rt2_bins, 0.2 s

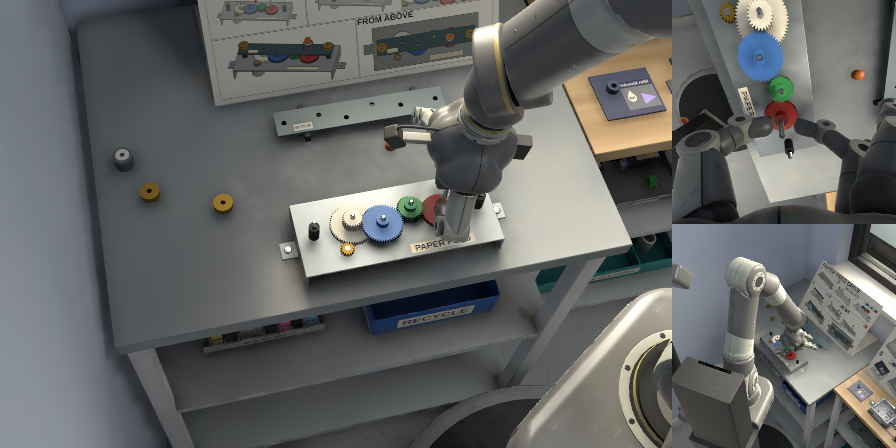R 422 -73 61, 11 5 -99, 68 -73 4, 24, tips 0 -25 158, 30 118 162, 0 22 160, -30 118 163. Base. Camera 144 446 1004, 32 -37 -87, -71 -70 4

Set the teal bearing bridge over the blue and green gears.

0 136 129 154 125 130 139 215 128 128 128 128 129 127 128 128 128 128 129 127 128 128 128
